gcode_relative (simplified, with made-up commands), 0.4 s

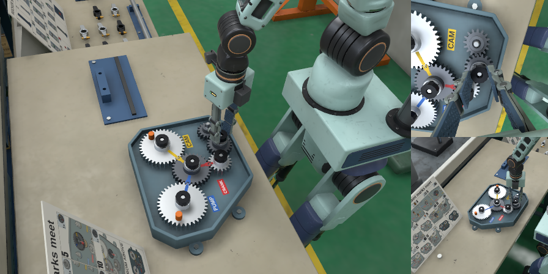R 298 -32 101, 0 -1 -100, -91 -42 0, 31. Base. Camera 605 551 828, -27 -60 -75, -94 34 7

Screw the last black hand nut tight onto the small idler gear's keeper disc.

G91 G1 X0.0 Y0.0 Z0.0 A0.0 B0.0 C0.0 S46.2
